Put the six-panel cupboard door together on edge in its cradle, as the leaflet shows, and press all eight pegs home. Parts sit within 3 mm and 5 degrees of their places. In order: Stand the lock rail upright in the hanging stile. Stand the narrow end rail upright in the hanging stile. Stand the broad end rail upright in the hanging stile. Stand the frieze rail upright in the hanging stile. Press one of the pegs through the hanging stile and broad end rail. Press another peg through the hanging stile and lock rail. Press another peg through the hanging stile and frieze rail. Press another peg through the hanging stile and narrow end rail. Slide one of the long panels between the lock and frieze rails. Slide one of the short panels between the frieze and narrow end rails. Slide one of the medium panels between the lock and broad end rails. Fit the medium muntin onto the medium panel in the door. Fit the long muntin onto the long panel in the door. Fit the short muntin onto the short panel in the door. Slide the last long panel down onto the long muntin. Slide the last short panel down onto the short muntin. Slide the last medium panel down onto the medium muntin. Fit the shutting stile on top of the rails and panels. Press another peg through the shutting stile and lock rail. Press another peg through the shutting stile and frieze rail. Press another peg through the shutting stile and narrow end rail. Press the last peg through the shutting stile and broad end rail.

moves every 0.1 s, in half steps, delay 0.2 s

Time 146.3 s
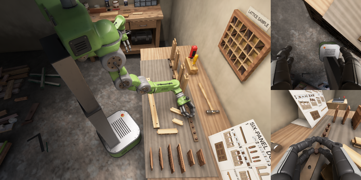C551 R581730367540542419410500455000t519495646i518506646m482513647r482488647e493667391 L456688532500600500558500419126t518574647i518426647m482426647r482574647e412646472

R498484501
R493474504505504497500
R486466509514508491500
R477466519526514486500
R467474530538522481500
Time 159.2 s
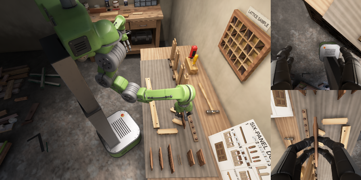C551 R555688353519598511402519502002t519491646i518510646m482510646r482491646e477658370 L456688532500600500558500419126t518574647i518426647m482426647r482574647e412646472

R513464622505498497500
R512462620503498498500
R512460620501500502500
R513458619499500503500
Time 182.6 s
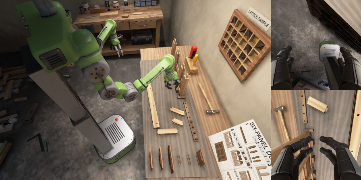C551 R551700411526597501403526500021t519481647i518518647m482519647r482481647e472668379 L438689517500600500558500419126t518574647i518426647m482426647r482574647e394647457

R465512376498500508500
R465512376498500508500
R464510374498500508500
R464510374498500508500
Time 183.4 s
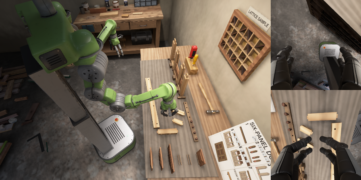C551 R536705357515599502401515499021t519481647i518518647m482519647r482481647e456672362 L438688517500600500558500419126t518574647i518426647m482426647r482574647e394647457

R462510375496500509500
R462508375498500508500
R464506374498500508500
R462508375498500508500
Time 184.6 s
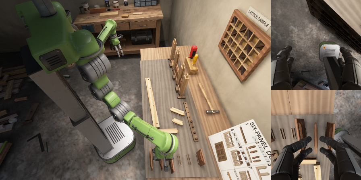C551 R518710294500600501400500499021t519481647i518518647m482519647r482481647e462665344 L438688517500600500558500419126t518574647i518426647m482426647r482574647e395647457

R497502499
R498514501
R498526501499500498500
R498532501
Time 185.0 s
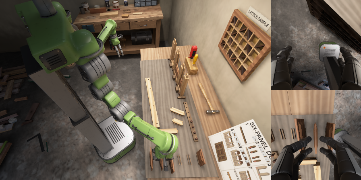C551 R517711294500600500400500499021t519481647i518518647m482519647r482481647e462666344 L438688517500600500558500419126t518574647i518426647m482426647r482574647e395647457

R498534501
R498530501
R496520500
R496510500
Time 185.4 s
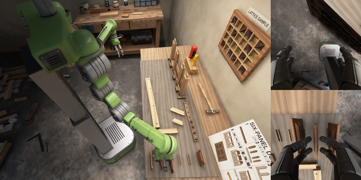C551 R518719295500600500400500499021t519481647i518518647m482519647r482481647e461668345 L438688517500600500558500419126t518574647i518426647m482426647r482574647e395647457

hold
hold
Rt500503500i500496500m500496500r500504500
Rt500505500i500494500m500494500r500506500
Rt500505500r500506500
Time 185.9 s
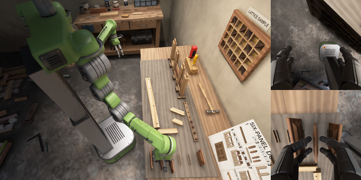C551 R517721294500600500400500499021t519481647i518518647m482519647r482481647e461669346 L438688517500600500558500419126t518574647i518426647m482426647r482574647e395647457

Rt500505500i500494500m500494500r500506500
Rt500505500i500494500m500494500r500506500
Rt500505500i500494500m500494500r500506500
Rt500503500i500499499m500498499r500502499
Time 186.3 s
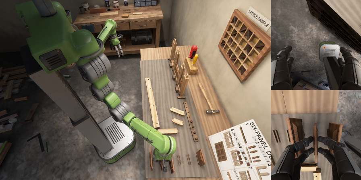C551 R517721294500600500400500499010t519487647i518512647m482513647r482487647e461669346 L438688517500600500558500419126t518574647i518426647m482426647r482574647e395647457

R498500501t500504498i500493497m500493497r500508496
Rt500507496i500487494m500487494r500514493
Rt500510495i500483492m500483492r500517492
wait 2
Rm500485493
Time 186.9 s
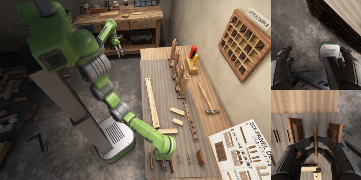C551 R517721295500600500400500499003t519490646i518509647m482509647r482490647e461669346 L438688517500600500558500419126t518574647i518426647m482426647r482574647e395647457

hold
Ri500485493
R497498502
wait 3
R497492499
R497482499
R499462498
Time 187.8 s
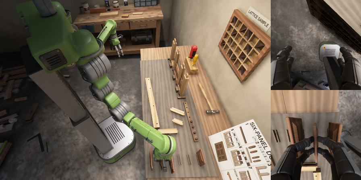C551 R517721295500600500400500499003t519490646i518509646m482509647r482490647e460669346 L438688517500600500558500419126t518574647i518426647m482426647r482574647e395647457

R499444503
R498428515
R497422533
R497432556
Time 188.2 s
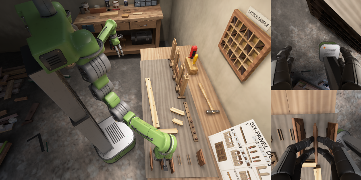C551 R517713295500600500400500499003t519490646i518509646m482509647r482491647e461667345 L438688517500600500558500419126t518574647i518426647m482426647r482574647e395647457

R496450573
R497468566
R497482544501500502500
R499492522
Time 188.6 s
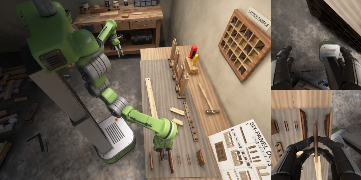C551 R517699306501600499400501499003t519490646i518509646m482509647r482491647e458662350 L438688517500600500558500419126t518574647i518426647m482426647r482574647e395647457

R499498506
hold
hold
hold
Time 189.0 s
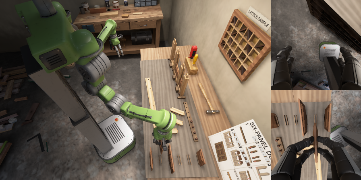C551 R517697312500600499400500499003t519490646i518509646m482509647r482491647e457661353 L438688517500600500558500419126t518574647i518426647m482426647r482574647e395647457

B505504500
B514512500
B524520500
B533527500
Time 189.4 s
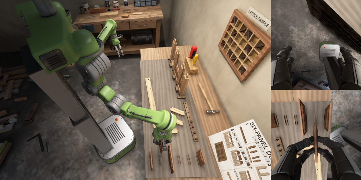C551 R517697313500600500400500499003t519490646i518509646m482509647r482491647e457660353 L438688517500600500558500419126t518574647i518426647m482426647r482574647e395647458

B541532500
B546536499
B549539499
B548539500
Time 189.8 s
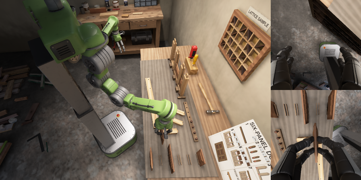C551 R522697330500600500400500499003t519490646i518509646m482509647r482491647e462660370 L442688534500600500558500418126t518574647i518426647m482426647r482574647e400647475

B546537500
B542534500
B536529500
B528522500
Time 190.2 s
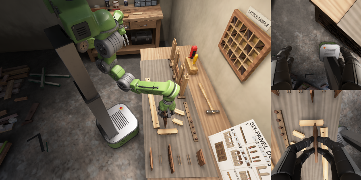C551 R530697357500600499400500499003t519490646i518509646m482509647r482491647e469660396 L451689561500600500558500418126t518574647i518426647m482426647r482574647e407647501

B518515500
Rt500510495r500515493 B508507500
hold
hold
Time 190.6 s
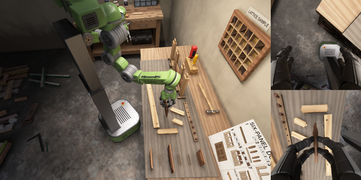C551 R534696372500600499400500499003t519490646i518509646m482509647r482491647e473660412 L455689577500600499558500418126t518574647i518426647m482426647r482574647e411647516

hold
hold
hold
hold
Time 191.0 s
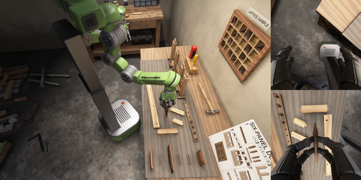C551 R533697371500600500400500499003t519490646i518509646m482509647r482491647e474660412 L455688576500600500558500418126t518574647i518426647m482426647r482574647e411647517

hold
hold
hold
R506496513504502500500
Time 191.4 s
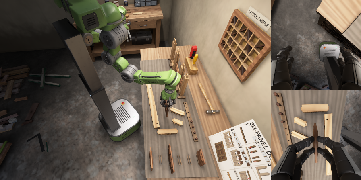C551 R534697373500600500400500499003t519490646i518509646m482509647r482491647e474660413 L455689577500600500558500418126t518574647i518426647m482426647r482574647e412647517

R515492535512504500500
R528486563522504501500
R537482585529506501500
R542478601531508500500 L498500501
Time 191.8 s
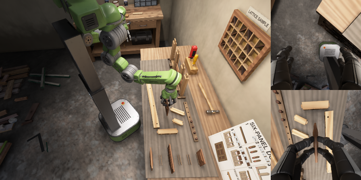C551 R536696376500600504400500501003t519490646i518509646m482509647r482491647e475659413 L455688577500600500558500418126t518574647i518426647m482426647r482574647e412647517

R542474608531508500500
R540470609528506499500
R539468610523506500500
R535466613518506498500
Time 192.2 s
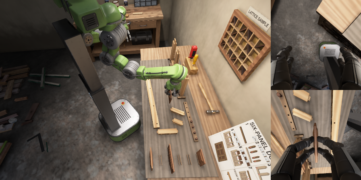C551 R545692398500597525400498506003t519490646i518509646m482509647r482491647e478652413 L455689577500600500558500418126t518574647i518426647m482426647r482574647e412647517

R532464612515504498500
R531460613512502500500
R528456612
R526456613i500486494m500484492r500514494
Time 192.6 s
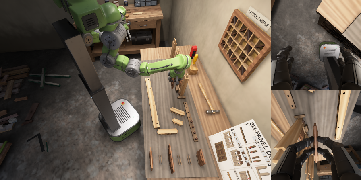C551 R553685422501593537400498509003t519490646i518509646m482509647r482491647e482651417 L455688577500600500558500418126t518574647i518426647m482426647r482574647e412647517

R524454613499500498500
R521452612494500499500
R519450613492498498500
R517448614489496497500
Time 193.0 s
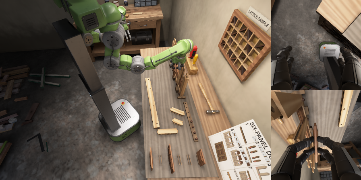C551 R560676447501592538400497509003t519491646i518509646m482509646r482491647e489650423 L455688577500600500558500418126t518574647i518426647m482426647r482574647e412647517

R517448614485496498500
R517446614480496498500
R517446614478496499500
R517448614476496499500
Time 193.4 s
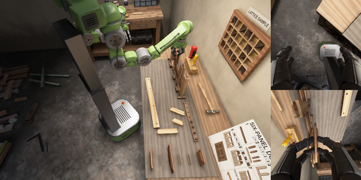C551 R564665472500596529400498507003t519490646i518509646m482509646r482491647e499641434 L455688577500600500558500418126t518574647i518426647m482426647r482574647e412647517

R519452613473494498500
R523462608476494496500
R527472596482496497500
R524484568491498496500
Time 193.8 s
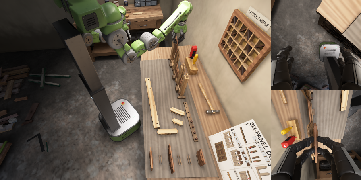C551 R569655497498600509400498503003t519491646i518509646m482509646r482491647e509623454 L455688577500600500558500418126t518574647i518426647m482426647r482574647e411647517

R519494538498498497500
R509500514
R502498499
hold
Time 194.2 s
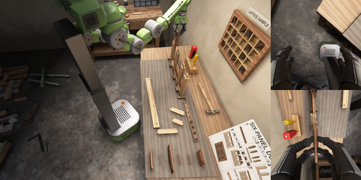C551 R574652513498600499400499501003t519491646i518509646m482509646r482491647e517614468 L455689578500600500558500418126t518574647i518426647m482426647r482574647e411647517

hold
hold
hold
R501498497
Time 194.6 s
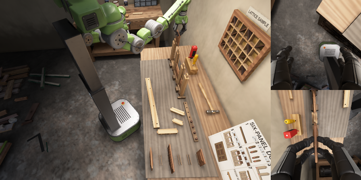C551 R574652513499600500400499501003t519491646i518509646m482509646r482491647e517614468 L455688577500600500558500418126t518574647i518426647m482426647r482574647e411647517

R502498496
hold
R498498497
hold
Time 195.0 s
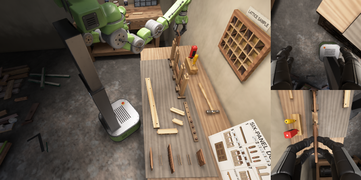C551 R575652514499600500400499501003t519491646i518509646m482509646r482491647e517614468 L455689577500600500558500418126t518574647i518426647m482426647r482574647e411647517

hold
R497506495
R496514493
R497526495e498516497
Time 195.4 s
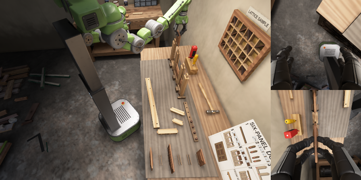C551 R575652513500600500400500501003t519491646i518509646m482509646r482491647e517614468 L455689577500600500558500418126t518574647i518426647m482426647r482574647e411647517

R498534497e498516497
R498538497e498518497
R498538497502498499500e497522495
R498554497
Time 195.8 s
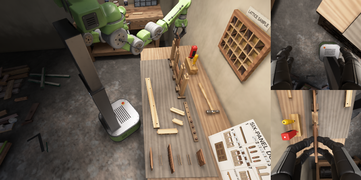C551 R575659513499600500400499501003t519491646i518509646m482509646r482491647e516618467 L455689577500600500558500418126t518574647i518426647m482426647r482574647e411647517

R498570497501500497500
R496586498500500486500
R493594497500500474500
R491596496500500467500
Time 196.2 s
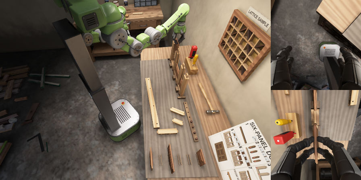C551 R575670513500600501400500500003t519491646i518509646m482509646r482491647e515626466 L455689577500600500558500418126t518574647i518426647m482426647r482574647e411647517

R490596499501500464500
R493598497501500471500m500486494r500516493
R498594497500500481500
R502578499501500490500
